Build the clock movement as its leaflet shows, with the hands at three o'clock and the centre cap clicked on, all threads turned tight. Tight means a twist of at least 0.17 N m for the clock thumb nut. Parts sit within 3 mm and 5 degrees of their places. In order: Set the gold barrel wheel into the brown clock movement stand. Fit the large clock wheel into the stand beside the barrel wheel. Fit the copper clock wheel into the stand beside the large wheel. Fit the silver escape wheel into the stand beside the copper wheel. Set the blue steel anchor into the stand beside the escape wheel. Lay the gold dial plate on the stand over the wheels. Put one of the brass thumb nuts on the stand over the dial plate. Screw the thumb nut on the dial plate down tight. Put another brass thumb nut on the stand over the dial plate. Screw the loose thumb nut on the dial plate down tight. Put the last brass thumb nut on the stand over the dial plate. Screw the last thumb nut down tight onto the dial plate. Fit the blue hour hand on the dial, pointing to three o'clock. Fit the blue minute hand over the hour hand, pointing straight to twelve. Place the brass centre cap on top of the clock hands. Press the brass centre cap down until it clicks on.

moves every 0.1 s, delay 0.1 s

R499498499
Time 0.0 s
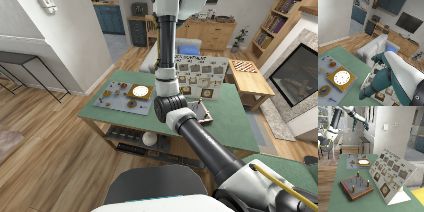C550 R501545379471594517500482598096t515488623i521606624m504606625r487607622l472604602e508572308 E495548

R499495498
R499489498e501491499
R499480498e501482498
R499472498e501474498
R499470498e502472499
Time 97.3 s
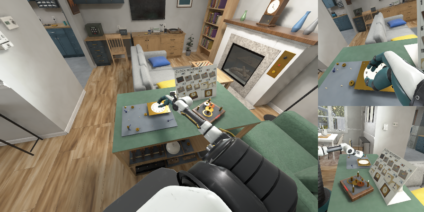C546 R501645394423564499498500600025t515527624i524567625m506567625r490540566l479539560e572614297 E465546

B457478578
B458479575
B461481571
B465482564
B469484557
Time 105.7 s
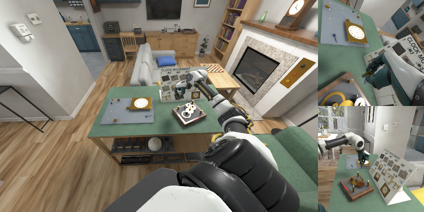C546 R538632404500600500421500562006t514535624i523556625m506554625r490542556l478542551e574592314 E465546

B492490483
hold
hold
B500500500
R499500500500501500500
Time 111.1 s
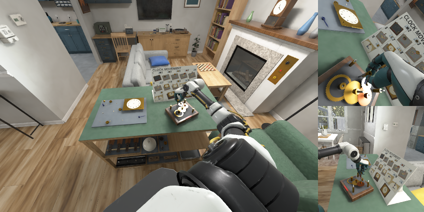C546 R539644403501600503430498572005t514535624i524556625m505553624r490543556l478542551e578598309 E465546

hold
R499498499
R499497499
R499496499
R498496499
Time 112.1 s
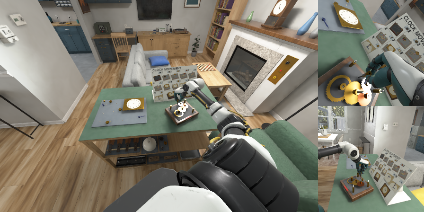C546 R538644403501600503430498572005t514535624i524556625m506554625r490543556l478542551e578598309 E465546

R499498499500499500500
R499498499498497501500
R499498498497497501500
R499500498
R499501499
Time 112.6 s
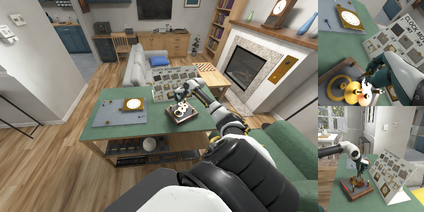C546 R538644403500600500428500570005t514535624i524556625m507554625r490543556l478542551e577597310 E465546

R499503499
R499503499
R499505498
R500507499
R499499500
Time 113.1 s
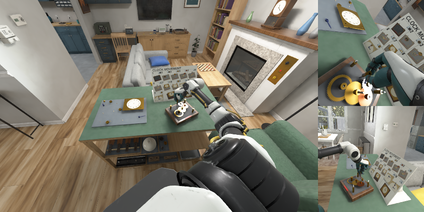C546 R538645404500600501428499570005t515535624i524556625m507554624r490543556l478542551e576598311 E465546

hold
hold
R499499499
hold
hold
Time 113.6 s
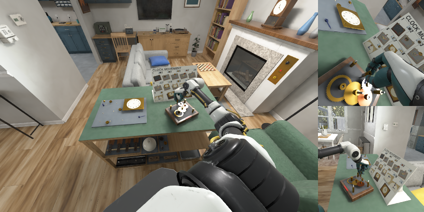C546 R538644404500600500428500570005t515535624i524556625m507554625r490543556l478542551e576598310 E465546

R499498498
R499497498
R500496499
R500495499
hold
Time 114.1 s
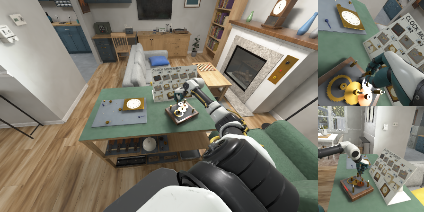C546 R538644403500600500428500570005t515535624i524556625m507554625r490543556l478542551e576598310 E465546

hold
hold
R500497499501502500500
R501497498501504500500
R501498498501504499500
R500500499
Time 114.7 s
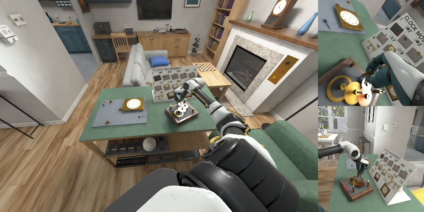C546 R538643403500600501431499572005t515535624i524556625m507554625r490543556l478542551e578597309 E465546

R499502499500501500500
R500503499
R500503499
R500504498
R499506499
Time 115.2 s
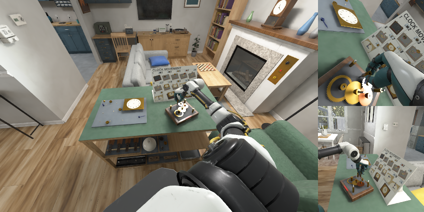C546 R538645404500600501432499573005t515535624i524556625m507554624r490543556l478542551e577598309 E465546

R498508500
R499499500
hold
R499499501
hold
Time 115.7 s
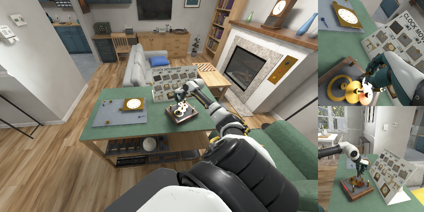C546 R539644404500600501432499573005t515534624i524556625m507554624r490543556l478542551e577598310 E465546

hold
hold
R499498498
R499501498
R499503497500499499500
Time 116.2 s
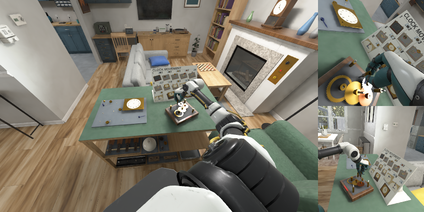C546 R538645404500600501432499573006t515535624i524556625m507554625r490543556l478542551e576599309 E465546

R499504498t503511497i498494498m499496499
R498504499
R498504499
R499503499
R499503499
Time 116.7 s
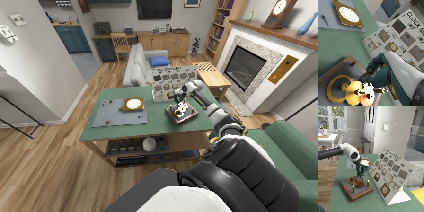C546 R538648403501600501431500572005t516535624i524557625m506554625r490543556l478542551e575600309 E465546

R499503499
R499504498
R499504498t500511497i498492497m500497499
R499504498
R499504498
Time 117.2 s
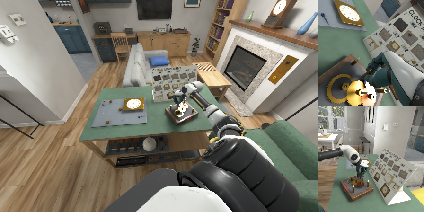C546 R538651403501600501431500572005t515535624i524556625m506554625r490543556l478542551e574602309 E465546

R499504499
R499504498
R499504498
R499503498
hold
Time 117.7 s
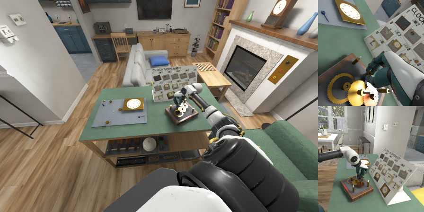C546 R538653403501600501431500572005t514535624i524556625m506554626r490543556l478542551e572603308 E465546

hold
Rt503510497i499493498m500496498
Rt501505499i499497499m500498499
Rt500499500i500501500m500501500
Rt500498500i500503500m500503500
Rt500496500i500504500m500505500
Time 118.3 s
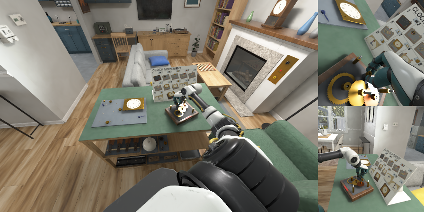C546 R538654403501600501431500572008t514534624i524557625m506555626r490543556l478542551e572603308 E465546

Rt501490500i500510500m500513500r500498502l500499502
Rm500513499r500499503l501498503
Rt501495500m500508500r500498507l501498506
Rt501500500l501499503
hold
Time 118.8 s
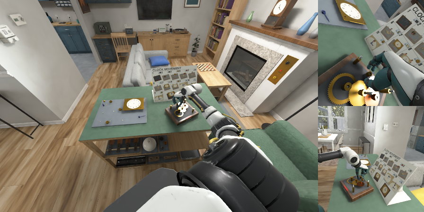C546 R538654403501600501431500572028t515525624i524567625m506569625r490541562l479540556e572603308 E465546

Rt500501500r500500502l500500502
Rm501499500r500500502
Rr500500502
R499496499r500500502l500500502
R499493499r500500502
R499489499
R500486499
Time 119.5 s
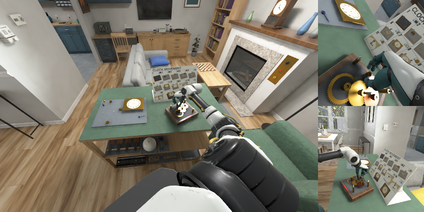C546 R538652403501600501431500572027t515526624i524567625m507568625r490540566l478540559e573602309 E465546

R500486498l501499501
R500489498
R499492499
R499496499
hold
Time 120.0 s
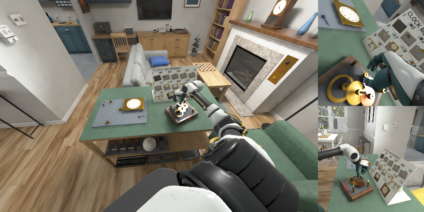C546 R538648403501600501431500572027t515526624i524567625m507568625r490540566l479539560e575600309 E465546

hold
R499498499
R498496500502497501500
R495493503504492503500
R492489506507484505500
R488487509509477508500
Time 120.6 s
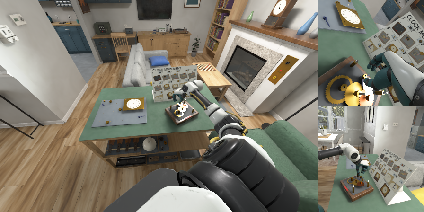C546 R537647404499600503428497569027t515526624i524567625m507568625r490540566l479539560e575599309 E465546

R487493510511474509500
R487502511511474509500
R490515508509480506500
R492524505506486504500
R495524501503493502500
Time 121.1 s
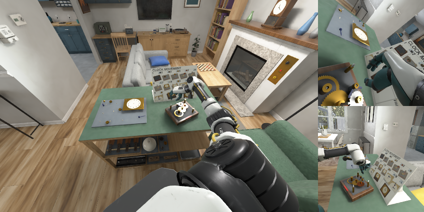C546 R531648410481597517408476531027t515526624i524567625m507568625r490540566l479539560e563597319 E465546

R498517499
R501507497
R502501497
R503498498
R504498499
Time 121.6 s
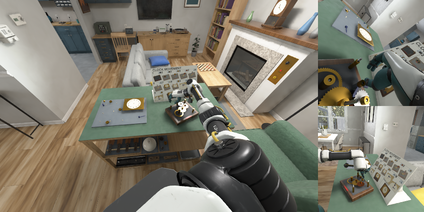C546 R530655411479596518407475527027t515526624i524567625m507568625r490540566l479539560e559597321 E465546

R503497499
R502497499
R501497498
hold
R499498498
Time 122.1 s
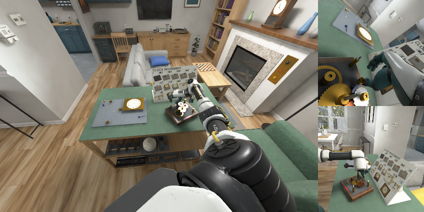C546 R532655411479596518407475527027t515526624i524567625m507568625r490540566l479539560e560597321 E465546

R497497498
R494492497
R495485496
R499475495499504499500
R503469493497509497500
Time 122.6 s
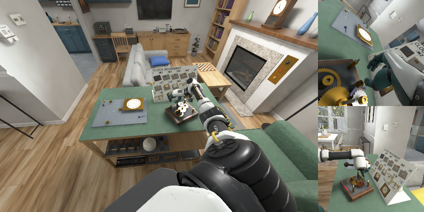C546 R530652411479596518407475527027t515526624i524567625m507568625r490540566l479539560e563597319 E465546

R508475490493516494500
R511487487490523493500
R513501485487530491500
R514510485487532490500
R509509490491523493500
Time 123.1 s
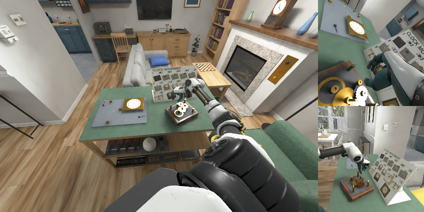C546 R536645405496600506422493562027t515526624i524567625m507568625r490540566l479539560e575599310 E465546

R503503495
hold
hold
R499493498500499499500
R497488497500496498500
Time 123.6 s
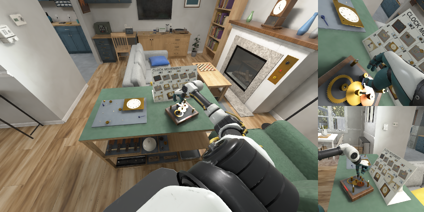C546 R538647403501600501431500573027t515526624i524567625m507568625r490540566l479539560e575600309 E465546

R493482495501487494500
R488481491502478489500
R483487487502468484500
R480495484503461480500
R478500483503457478500
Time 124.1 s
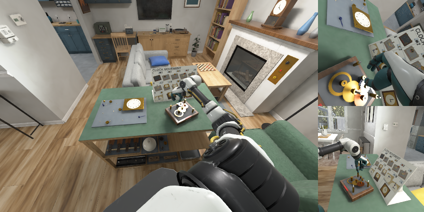C546 R533641400517598507411513545027t515526624i524567625m507568625r490540566l479539560e568602313 E465546

R478501482503456478500
R479501482503455478500
R480501482503456478500
R480502481503456477500
R481503481503457477500
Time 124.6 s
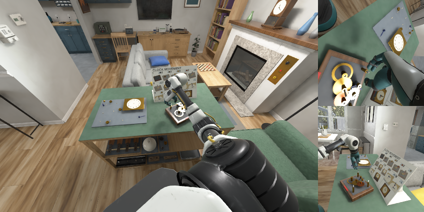C546 R524642393538586535416548474027t515526624i524567625m507568625r490540566l479539560e547612313 E465546

R483508482503459479500
R485512483503462480500
R489513487502471485500
R493510491501481490500
R497505496501491495500
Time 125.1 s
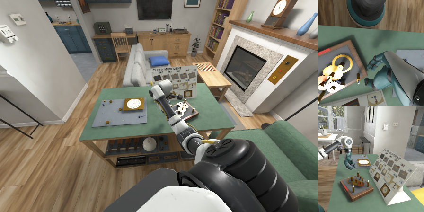C546 R517647387532572562465570438027t515526624i524567625m507568625r490540566l479539560e532620305 E465546

hold
hold
R500498498
hold
hold
B500499503
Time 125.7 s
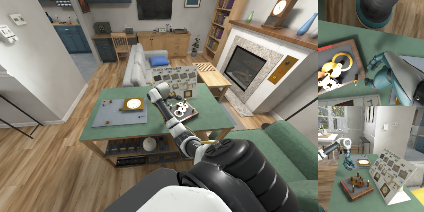C546 R516648386531571564470571436027t515526624i524567625m507568625r490540566l479539560e531621304 E465546

B500497513
B500493528
B501490542
R500499500 B501487554
B501484564
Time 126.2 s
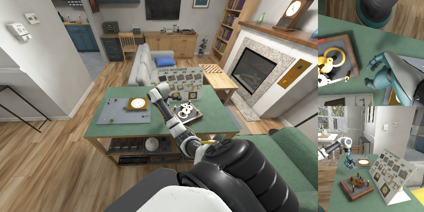C546 R516647386531571564470571436027t515526624i524567625m507568625r490540566l479539560e532621305 E465546

B502482570
B502482572
B502482574
B502483571
B501484565
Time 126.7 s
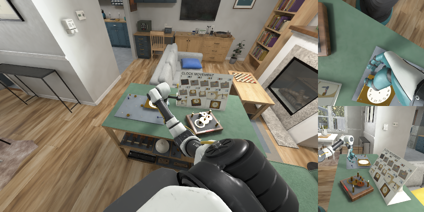C546 R516648386531571564469571436027t515526624i524567625m507568625r490540566l479539560e529621306 E465546

B501487555
B501490543
B501493529
B500496515
hold
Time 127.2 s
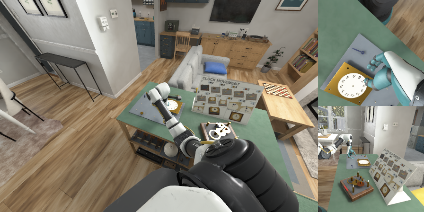C546 R516648386531571564470571436027t515526624i524567625m507568625r490540566l479539560e530621304 E465546

hold
hold
hold
hold
hold
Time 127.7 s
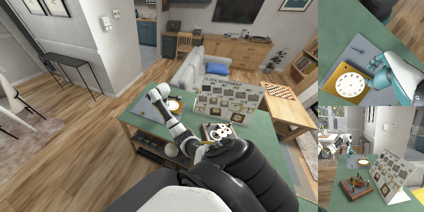C546 R516648386531571564470571436027t515526624i524567625m507568625r490540566l479539560e531621304 E465546

hold
hold
R503510503498500501500
R506521509496500502500
R508526513495500502500
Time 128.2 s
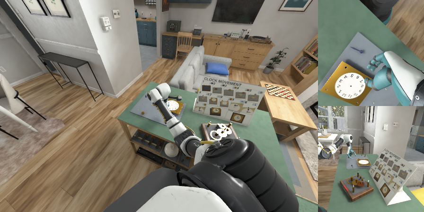C546 R517652388530573562469569434027t515526624i524567625m507568625r490540566l479539560e532620306 E465546

R507524514495500503500
R506521512495500503500
R505517510495500502500
R503513507496500502500
R503509505
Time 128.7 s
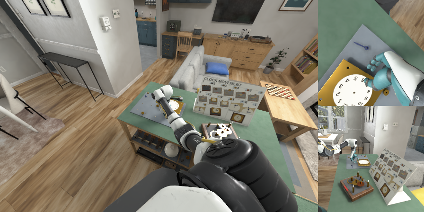C546 R520663394527579555466562429027t515526624i524567625m507568625r490540566l479539560e531616310 E465546

R502504504
R502501504
R503499506
R505498508
R505497511
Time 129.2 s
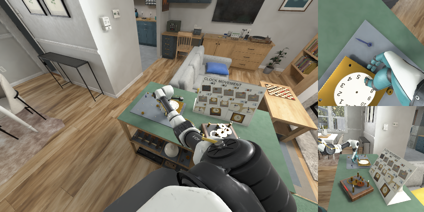C546 R522665397527580554465561428027t515526624i524567625m507568625r490540566l479539560e530614313 E465546

R505498510
R503495505506500497500
R500492499514499494500
R498491495517499492500
R498491494518500492500
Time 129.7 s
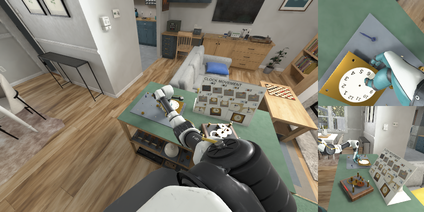C546 R523663400531569565470572438027t515526624i524568625m507568625r490540566l479539560e530616310 E465546

R498491494518501492500
R498492495518500492500
R498492495518500491500
R498493495518500491500
R498493495518500492500m499500499
